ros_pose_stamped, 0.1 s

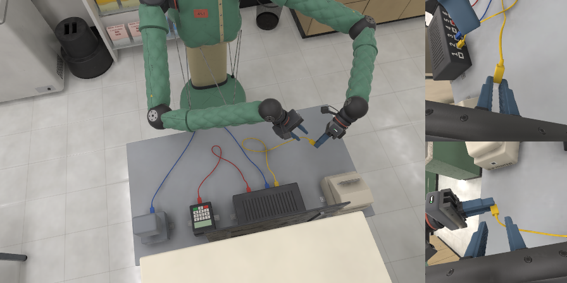R 808 254 1015, 28 64 -71, 31 -76 -57, 31. L 842 328 960, 29 -62 -73, -57 49 -66, 12. Base. Camera 1260 -152 2096, -42 4 -91, 19 98 -5
right_pose: {position: {x: 0.8082, y: 0.2539, z: 1.0146}, orientation: {x: -0.920, y: -0.099, z: -0.188, w: 0.330}}
right_gripper: {position: 0.0309}
left_pose: {position: {x: 0.8423, y: 0.3284, z: 0.9596}, orientation: {x: -0.341, y: 0.864, z: -0.370, w: 0.024}}
left_gripper: {position: 0.0119}
base: {forward: 0.0000, left: 0.0000, turn_left: 0.000}

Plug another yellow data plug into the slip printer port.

right_pose: {position: {x: 0.8110, y: 0.2684, z: 1.0032}, orientation: {x: -0.914, y: -0.106, z: -0.175, w: 0.351}}
left_pose: {position: {x: 0.8387, y: 0.3244, z: 0.9678}, orientation: {x: -0.314, y: 0.852, z: -0.419, w: 0.027}}
left_gripper: {position: 0.0000}
base: {forward: 0.0000, left: 0.0001, turn_left: 0.000}
